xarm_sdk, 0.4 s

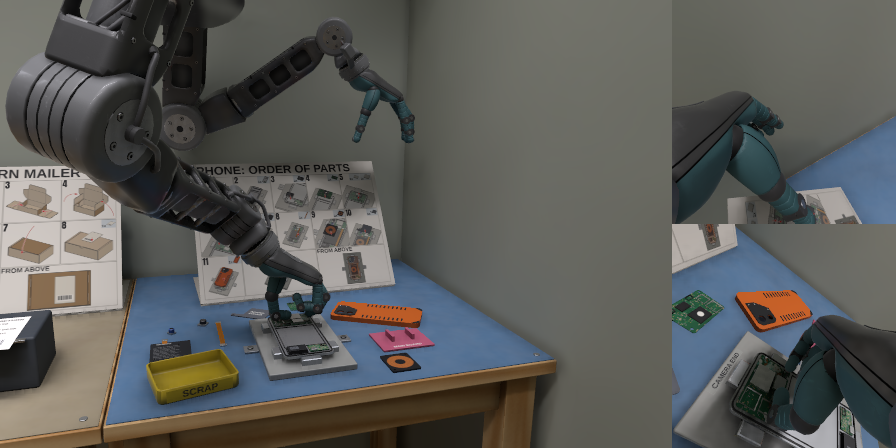R 173 22 26, 3 0 -100, 100 0 3, 12, tips 18 28 106, 17 66 108, 6 43 74, -10 40 66. L 402 220 328, 0 0 -100, -100 0 0, 96, tips 15 12 123, 21 -106 124, 4 -106 125, -13 -107 122. Base. Camera -23 -805 368, 30 93 -20, 95 -30 1
right.set_servo_cartesian([173.1, 22.2, 26.3, 178.1, -0.1, 89.8])
right.set_gripper_position(107)
right.move_thumb(17.7, 27.8, 106.4)
right.move_index(17.5, 66.3, 107.7)
right.move_middle(6.5, 43.4, 74.4)
right.move_ring(-9.8, 40.3, 66.1)
left.set_servo_cartesian([401.9, 220.3, 328.1, 180.0, 0.0, -90.0])
left.set_gripper_position(850)
left.move_thumb(15.0, 12.0, 123.1)
left.move_index(21.1, -105.7, 124.2)
left.move_middle(4.0, -106.2, 125.3)
left.move_ring(-12.6, -106.9, 121.5)
base.move(0.0, 0.0, 0.0)

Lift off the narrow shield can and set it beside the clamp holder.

right.set_servo_cartesian([172.0, 22.4, 19.2, 178.1, -0.1, 89.3])
right.move_thumb(17.7, 27.6, 106.4)
right.move_middle(6.5, 43.4, 74.5)
right.move_ring(-9.8, 40.0, 65.6)
left.set_servo_cartesian([401.9, 220.4, 328.2, 180.0, 0.0, -90.0])
